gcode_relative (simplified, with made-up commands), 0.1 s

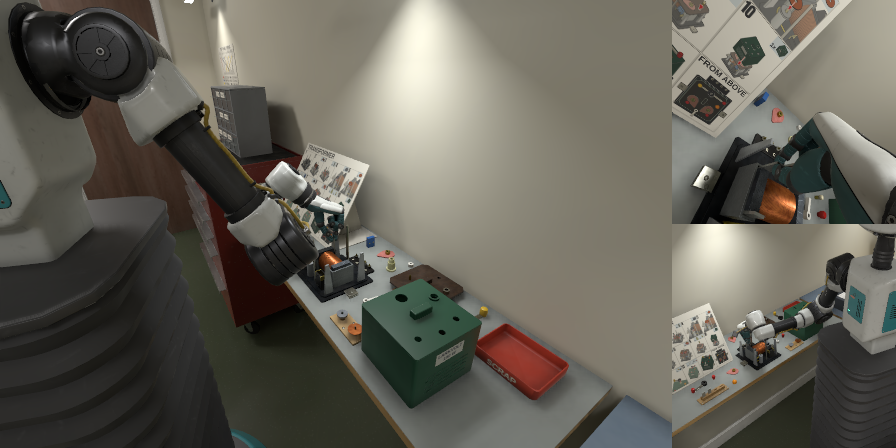R 296 -497 900, -18 -12 -98, 25 -97 7, 0, tips 15 39 124, 17 52 126, 6 45 62, -10 43 56, -22 42 51. Base. Camera -482 -367 1333, 88 -16 -44, -19 -98 -3

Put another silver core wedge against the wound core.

G91 G1 X-0.3 Y-0.1 Z-2.7 A-0.7 B-0.3 C0.0 S0.2
